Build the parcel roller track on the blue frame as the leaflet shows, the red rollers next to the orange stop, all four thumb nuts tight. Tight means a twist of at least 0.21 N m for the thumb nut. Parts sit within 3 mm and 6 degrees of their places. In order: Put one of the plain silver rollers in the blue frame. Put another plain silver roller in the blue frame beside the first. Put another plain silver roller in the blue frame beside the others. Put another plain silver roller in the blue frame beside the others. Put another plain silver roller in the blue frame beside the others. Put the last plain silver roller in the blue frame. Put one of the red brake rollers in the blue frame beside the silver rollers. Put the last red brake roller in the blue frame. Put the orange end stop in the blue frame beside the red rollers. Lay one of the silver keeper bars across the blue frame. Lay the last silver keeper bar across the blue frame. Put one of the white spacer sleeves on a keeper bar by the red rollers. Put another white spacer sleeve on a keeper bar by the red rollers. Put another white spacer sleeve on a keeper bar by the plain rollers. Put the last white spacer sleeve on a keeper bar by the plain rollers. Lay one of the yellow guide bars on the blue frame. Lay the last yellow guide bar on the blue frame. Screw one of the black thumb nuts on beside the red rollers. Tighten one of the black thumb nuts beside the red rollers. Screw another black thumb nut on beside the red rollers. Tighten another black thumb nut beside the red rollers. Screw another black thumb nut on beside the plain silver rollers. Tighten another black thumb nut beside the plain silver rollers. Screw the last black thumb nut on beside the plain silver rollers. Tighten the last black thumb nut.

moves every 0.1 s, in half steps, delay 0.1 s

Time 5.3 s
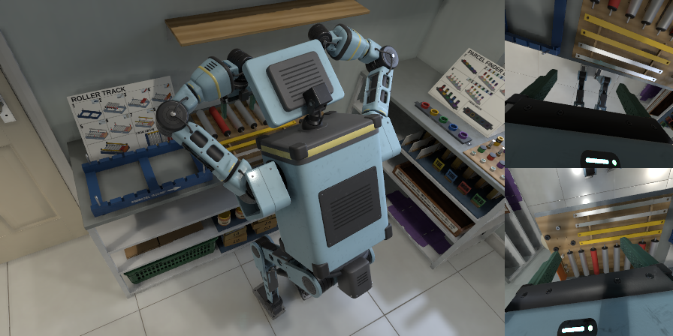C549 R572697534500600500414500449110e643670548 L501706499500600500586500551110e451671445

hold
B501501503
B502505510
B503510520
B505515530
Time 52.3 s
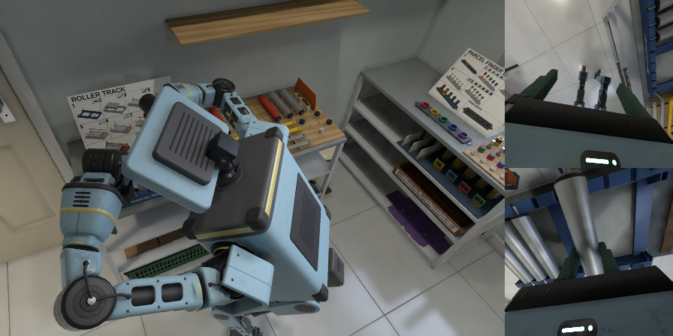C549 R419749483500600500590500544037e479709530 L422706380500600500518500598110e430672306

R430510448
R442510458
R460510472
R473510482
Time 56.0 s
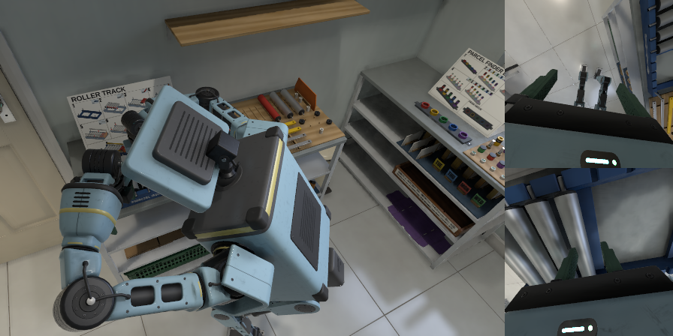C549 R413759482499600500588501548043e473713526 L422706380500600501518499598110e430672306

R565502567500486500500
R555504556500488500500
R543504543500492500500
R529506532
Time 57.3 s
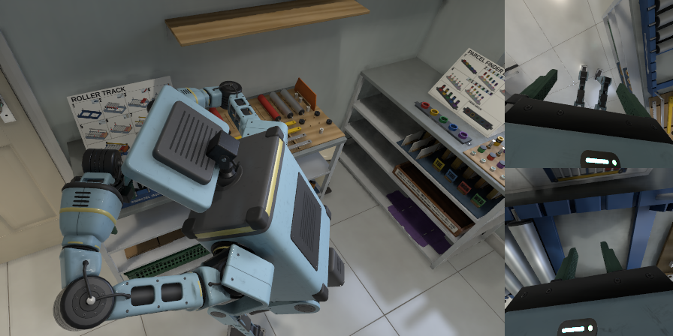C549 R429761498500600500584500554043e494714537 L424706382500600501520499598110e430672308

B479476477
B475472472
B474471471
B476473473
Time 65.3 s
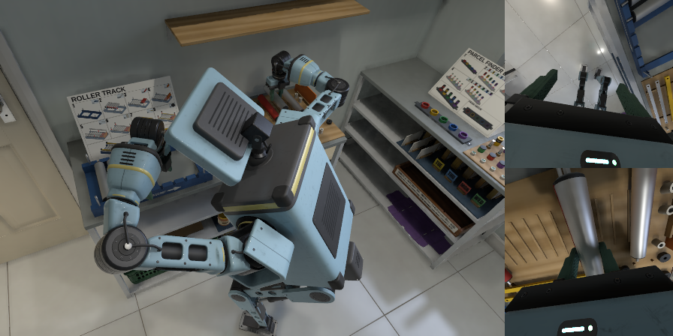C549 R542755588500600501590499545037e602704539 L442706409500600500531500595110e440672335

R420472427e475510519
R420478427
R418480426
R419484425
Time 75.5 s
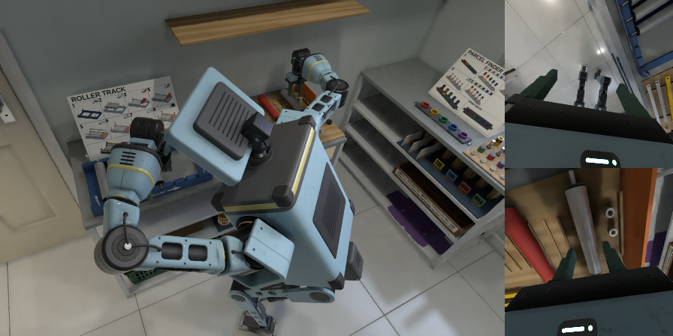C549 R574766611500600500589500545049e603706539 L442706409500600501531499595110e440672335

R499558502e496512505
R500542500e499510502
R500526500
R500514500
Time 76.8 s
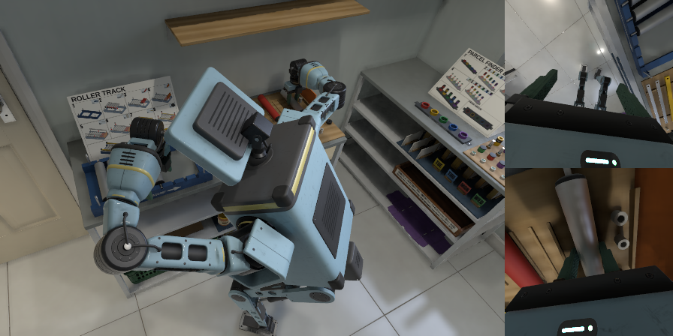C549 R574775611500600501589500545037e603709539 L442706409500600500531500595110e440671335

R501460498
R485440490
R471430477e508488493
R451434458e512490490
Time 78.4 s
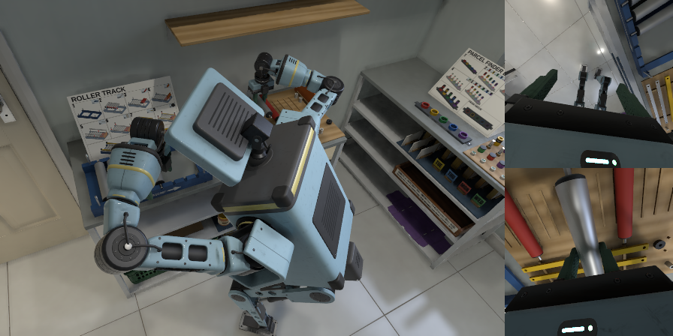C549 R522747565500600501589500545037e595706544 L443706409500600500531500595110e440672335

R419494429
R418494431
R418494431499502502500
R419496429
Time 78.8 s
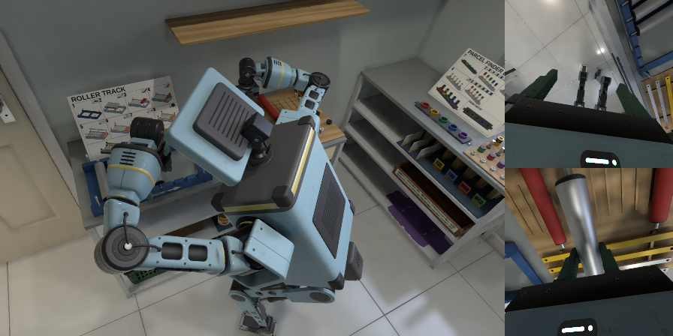C549 R504746550500600501590500544037e580707552 L442706409500600500531500595110e440672335

R419498429
R418500431
R418498431
R419498429e391506509
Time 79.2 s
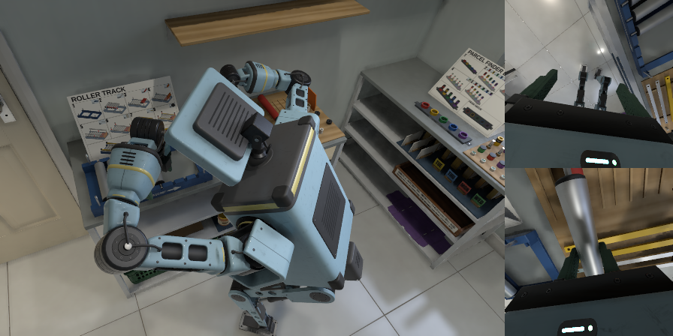C549 R487746535500600500590500544037e559710556 L442706409500600500531500595110e440672335

R419498429e394500502
R418496431
R418498431
R418500431
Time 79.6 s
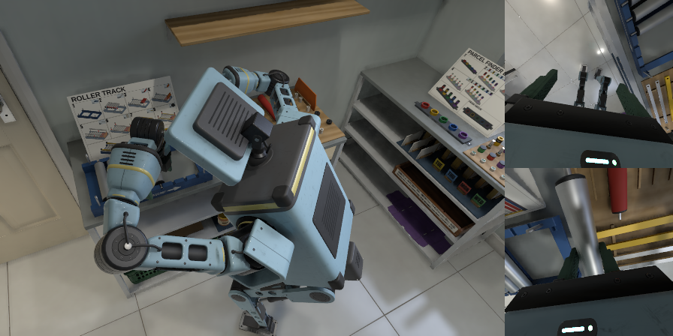C549 R467746518500600500590500544037e536711555 L442706409500600500531500595110e440672335

R418500431
R421502430
R419502429
R418504431e409496453
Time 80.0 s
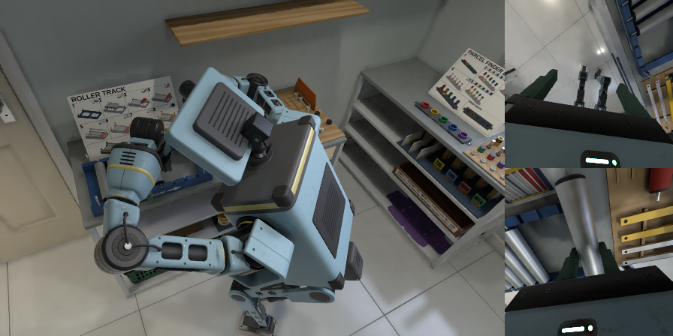C549 R452747505500600500590500544037e513712547 L442706409500600500531500595110e440672335

R418506431e417482451
R422508433e424476447
R424508436e428484442
R437512447e444496450
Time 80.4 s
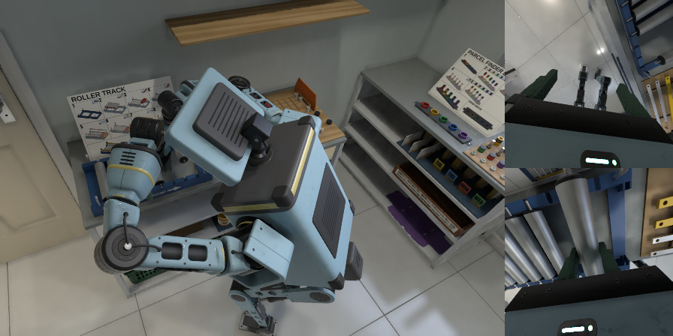C549 R435749490500600500590500544037e496709536 L442706409500600500531500595110e440672335

R450512460
R468512475
R481508484
R490506493
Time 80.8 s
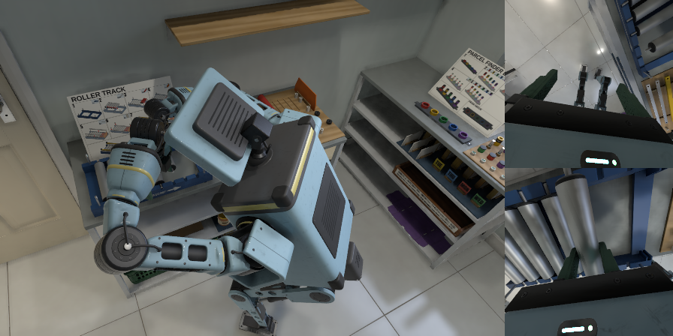C549 R427752483499600500590500544037e489709529 L442706409500600500531500595110e440672335

R496504498
R500502500
hold
hold
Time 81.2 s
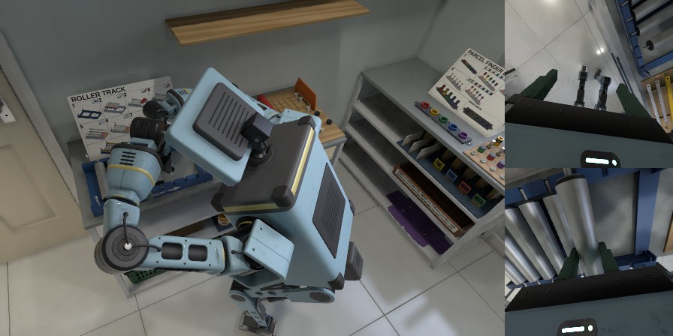C549 R427753483499600500590501544037e489710528 L442706409500600501531500595110e440672335

R502516501
R501534503
R501544503
R500542500
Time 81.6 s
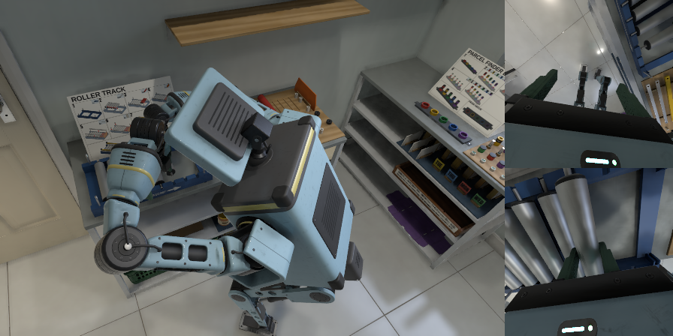C549 R427760484499600500590500544037e489713529 L442706409500600501531500595110e440672335

R500542500
R500536500
R500528500
R501518498
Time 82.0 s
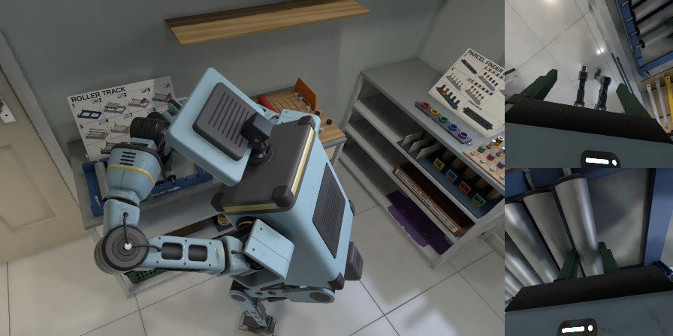C549 R427767484499600500590500544037e490717529 L442706409500600501531500595110e440672335

R501510498
R500504500
R500500500
hold
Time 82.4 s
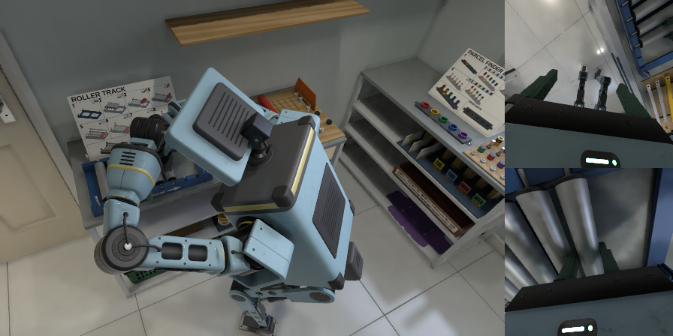C549 R427769483499600500590501544037e490718529 L442706409500600501531500595110e440672335

hold
hold
R500500500500500500510
R502500501500500500506
hold
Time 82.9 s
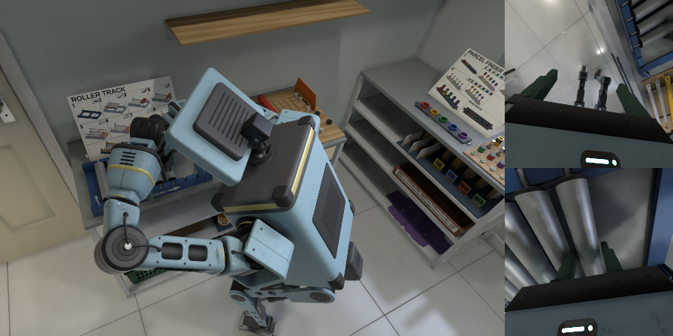C549 R427769484499600500590501544043e490718529 L443706409500600501531500595110e440672335

hold
R500490500
R500470500
R505448507
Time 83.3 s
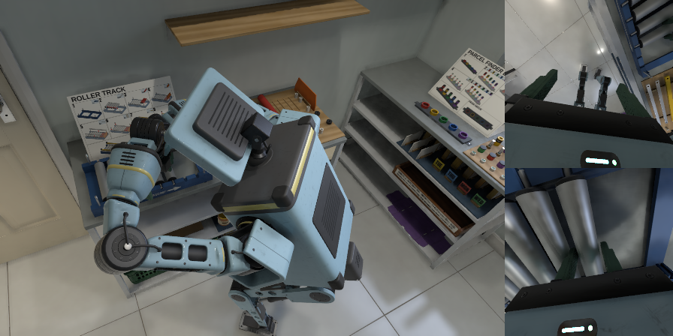C549 R427765484499600500590501544043e490716529 L442706409500600501531500595110e440672335

R516436521
R530438544500500500513
R547452568
R557466584
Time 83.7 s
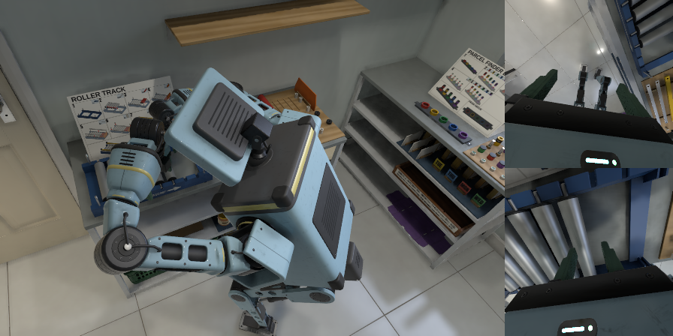C549 R433754492499600500590501544056e496711536 L442706409500600501531499595110e440672335

R562476588e575486557
R563482589e579488552
R563488589e584494548
R563494591
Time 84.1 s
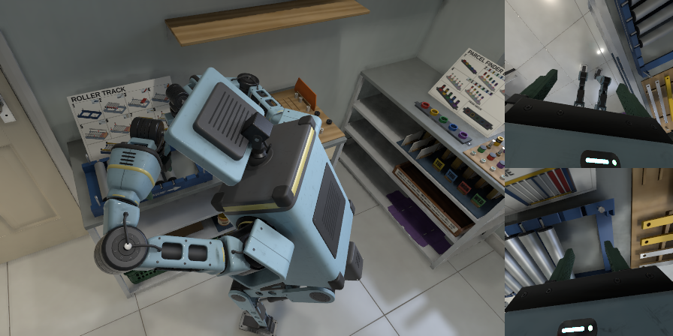C549 R448749514499600500590501544056e514709548 L442706409500600501531499595110e440671335

R563498591
R563500591
R562502592
R562504592
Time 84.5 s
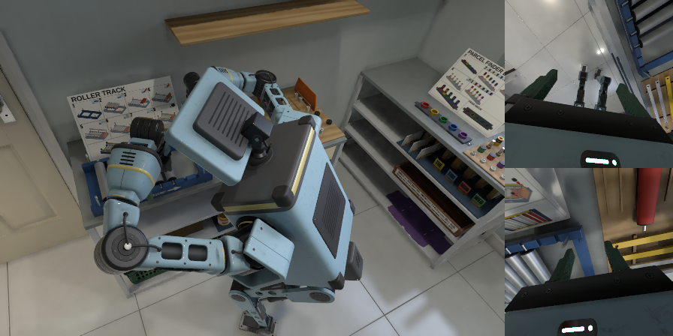C549 R461750534499600500590501544056e532710554 L442706409500600501531499595110e440671335

R562506592
R558510591501498498500
R555516592
R551520583
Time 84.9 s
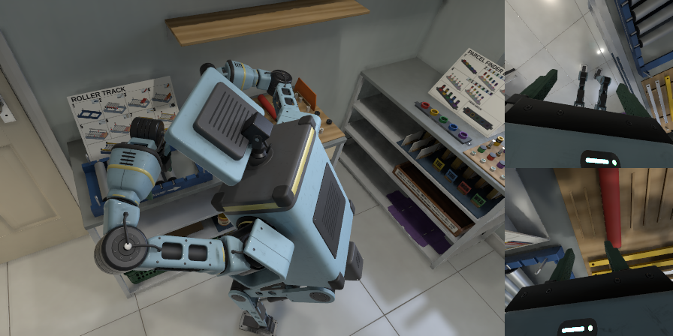C549 R474752553500600500589500545056e548710557 L442706409500600501531499595110e440671335

R541520567
R528520547
R517518528
R510514516
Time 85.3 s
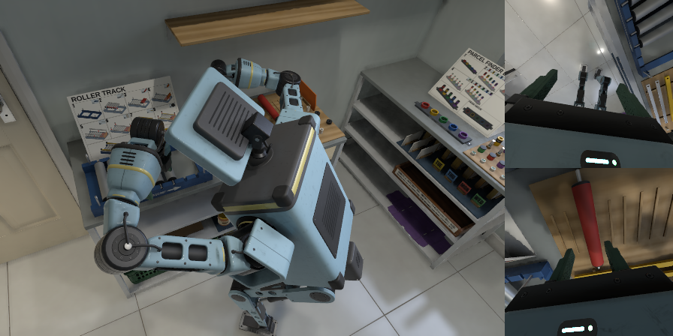C549 R479756562500600500589500545056e556711557 L442706409500600501531499595110e440671335

R504510506
hold
hold
hold
R500518500
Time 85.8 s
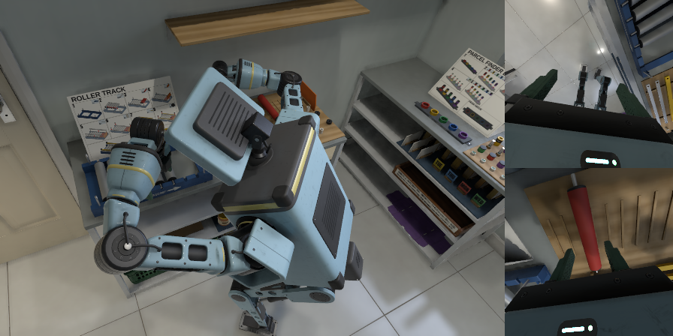C549 R479757563500600500589500545056e556711557 L442706409500600501531499595110e440671335

R499538502
R499558502
R499566502
R500558500
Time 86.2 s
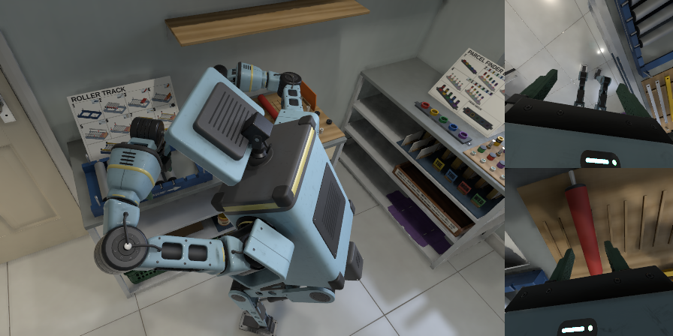C549 R479766563500600500589500545056e556713557 L442706409500600501531500595110e440671335

R500544500
R500528500
R500514500
hold
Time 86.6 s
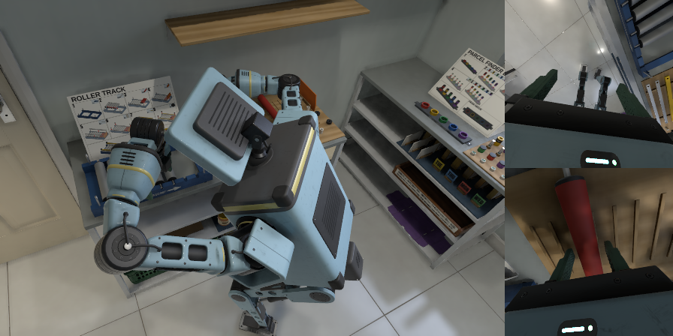C549 R479775563500600500589500545056e556714556 L442706409500600501531500595110e440671335

hold
R500500500500500500471
hold
hold
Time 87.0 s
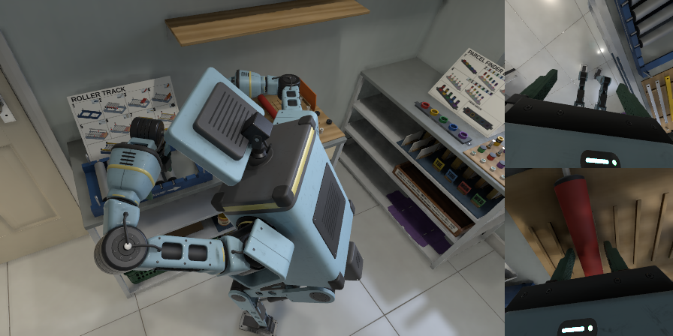C549 R479775563500600500589500545039e556714557 L442706409500600501531500595110e440671335

hold
R500498500
R500480500
R501458498
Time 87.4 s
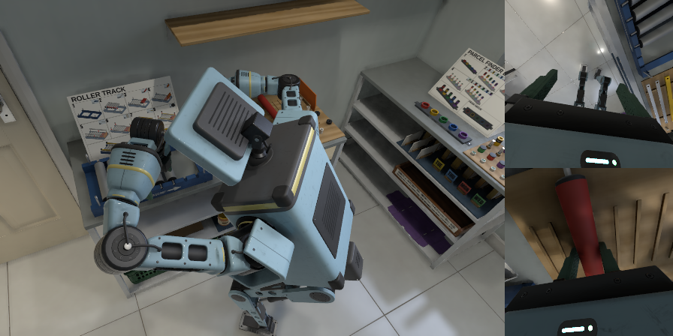C549 R479773563500600500589500545037e556714557 L442706409500600500531500595110e440671335

R498434490e499482502
R494420477e495478502
R487418454
R482426431
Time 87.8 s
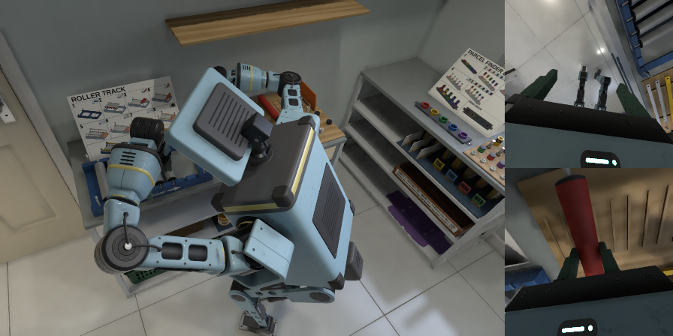C549 R477757556499600501589500545037e555711557 L442706409500600501531500595110e440672335

R477442415
R475454405498502499500
R473464400
R472474397
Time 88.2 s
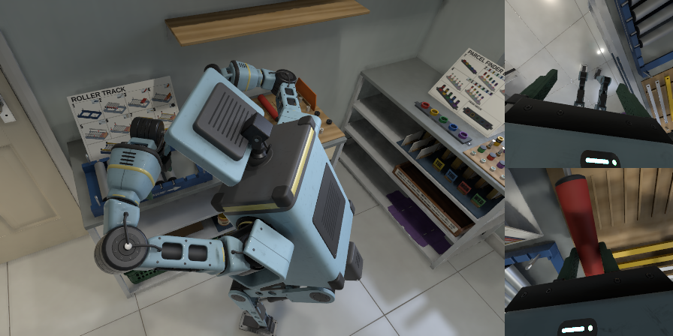C549 R473748539500600500590500544037e547709557 L442706409500600500531500595110e440672335

R466484397
R461490398e427490489
R451494405
R442498409
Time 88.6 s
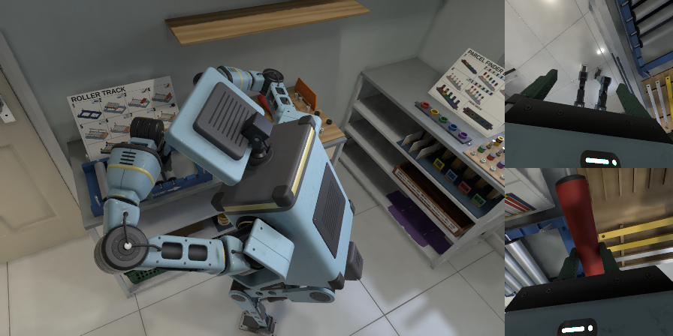C549 R463746515500600500590500544037e531708554 L443706409500600500531500595110e440671335

R432504416
R424504423
R424508427e410496456
R430510430
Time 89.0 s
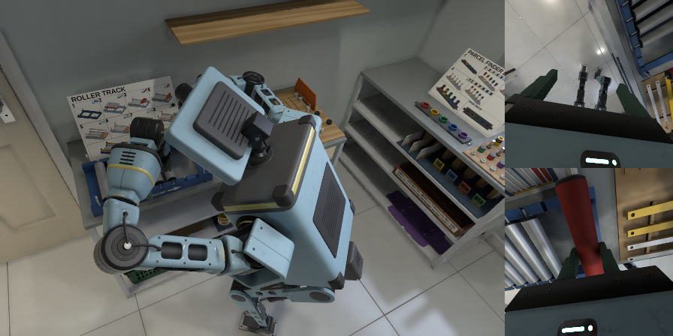C549 R449748500500600500590500544037e510708545 L442706409500600500531500595110e440671335

R441512442
R453514455
R469518472
R481514484
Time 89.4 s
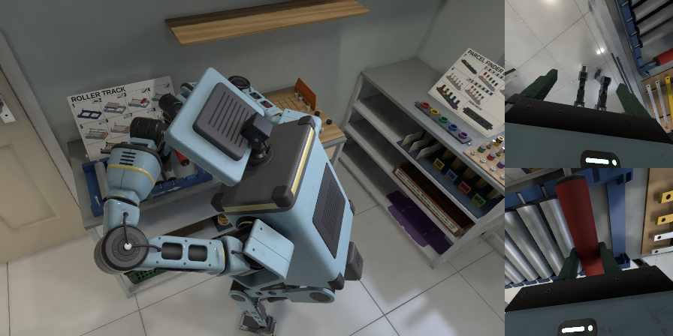C549 R439751490500600500590500544037e498709538 L442706409500600501531500595110e440672335

R493508492
R497504496
hold
hold
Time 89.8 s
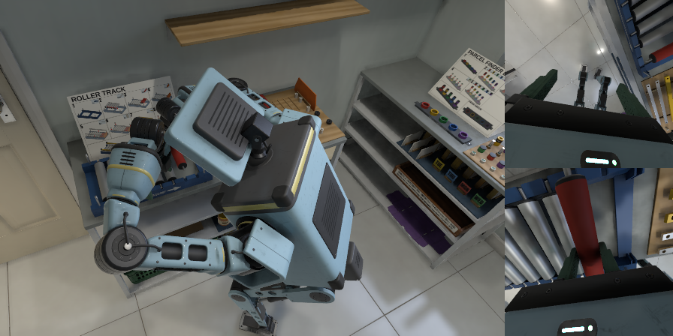C549 R438753489500600500590500544037e497710537 L442706409500600501531500595110e440672335

hold
R501514503
R501532503501500503500
R501544503
R499544502
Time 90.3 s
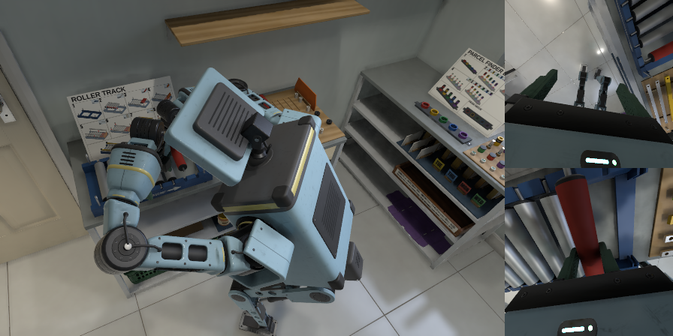C549 R438757489499600500590501544037e498713537 L442706409500600501531500595110e440672335

R502542501
R500538500
R500528500
R500518500
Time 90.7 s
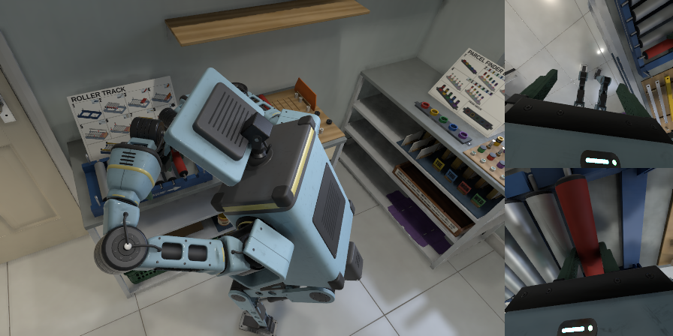C549 R438767489499600500590501544037e499717537 L442706409500600501531500595110e440672335

R500510500
hold
hold
R501498498
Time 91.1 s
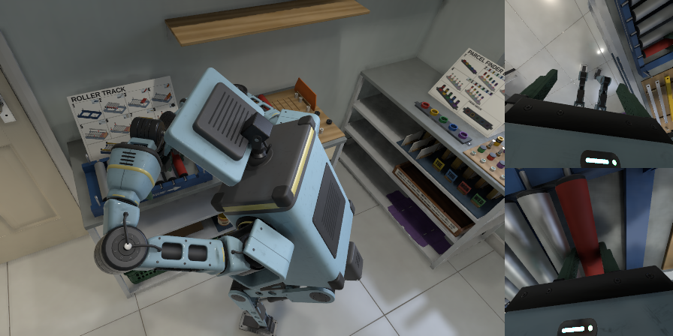C549 R438769489499600500590501544037e499718537 L442706409500600501531500595110e440672335

hold
hold
R500500500500500500510
R502500501500500500506
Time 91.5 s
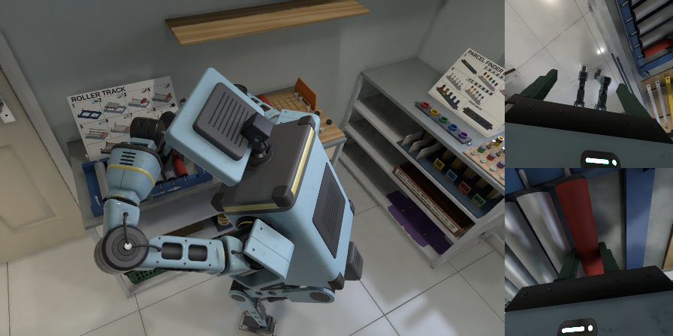C549 R438769489499600500590501544045e499718537 L442706409500600501531500595110e440672335

hold
hold
R500498500
R500480500
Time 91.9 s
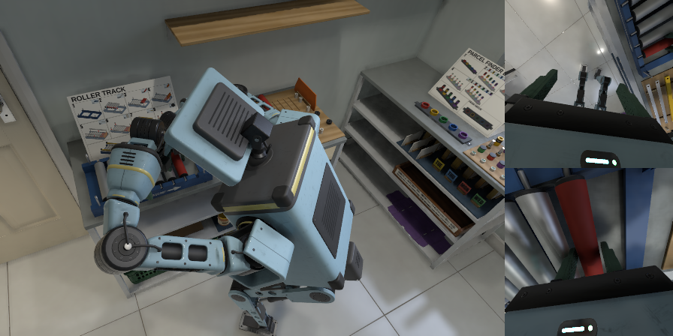C549 R438768489499600500590501544043e499718537 L442706409500600501531500595110e440672335

R503460504
R518454518
R538458536500500500513e537476529
R559470558e563480544
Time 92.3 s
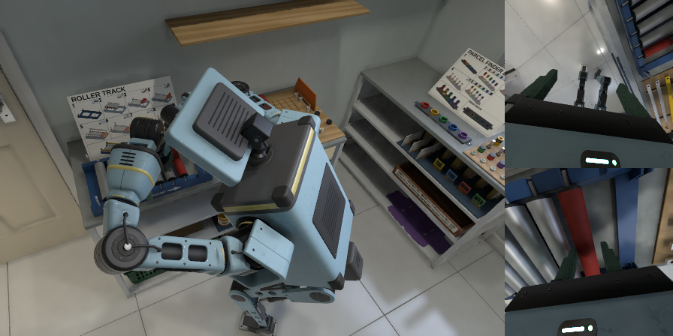C549 R442760493499600500590501544049e503714541 L442706409500600501531499595110e440672335

R572484571e585490553
R579494579e594496548
R579496579e598496541
R579496579e602494537
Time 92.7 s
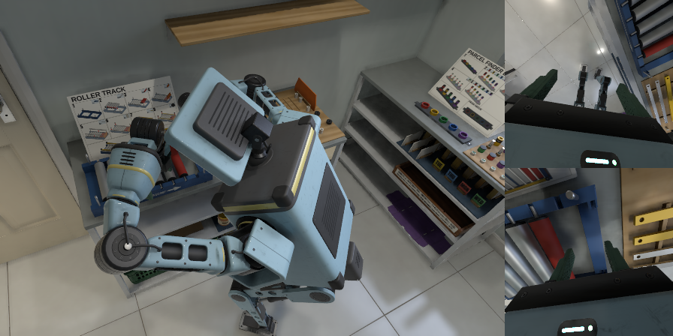C549 R458758509498600500590501544056e523712552 L442706409500600501531499595110e440671335

R580500577499500497500e606496529
R579498579
R578498578
R578504576
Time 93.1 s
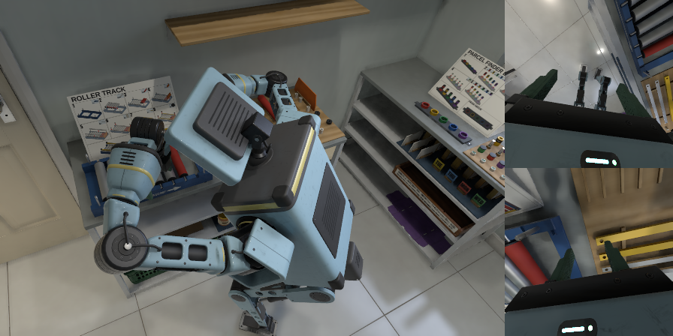C549 R475758526499600500590501544056e546711557 L443706409500600501531499595110e440671335

R578500578
R579500579
R578500576
R578500578
